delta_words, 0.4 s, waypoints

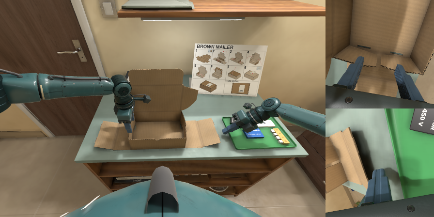R 298 532 382, -63 77 2, 77 63 0, 0. L -144 477 382, 0 100 2, 1 2 -100, 57. Base. Head 0 45. Camera 563, 0 70 71, 100 0 0

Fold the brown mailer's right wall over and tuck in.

R left 5 down 12 away 2 tipaway 0 L left 2 down 14 away 2 tipnear 1 open 2 B500500500 E499500
